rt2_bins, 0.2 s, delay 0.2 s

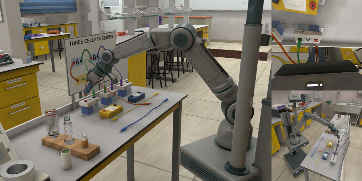R 599 453 126, 46 39 -79, -64 77 1, 10. Base. Camera -609 926 530, 81 -51 -30, -54 -84 -2

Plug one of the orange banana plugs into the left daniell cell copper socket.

0 128 128 126 128 128 128 255 128 128 128
